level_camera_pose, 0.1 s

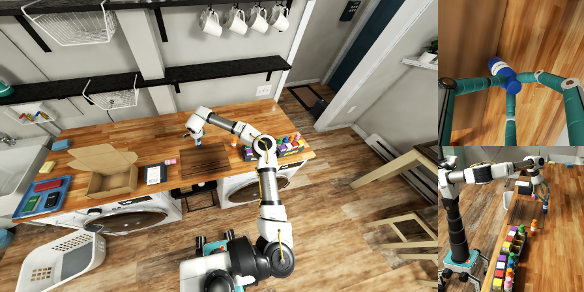R -153 793 656, -10 90 43, 7 -43 90, 19, tips 0 -14 198, 15 7 199, -15 8 199. Camera 1935, 0 80 59, 100 0 0
R462698414490590543507457590019t500500500i500500500m500500500

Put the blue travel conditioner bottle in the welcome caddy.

R462693414491590543508457590004t500512496i480490492m520489491
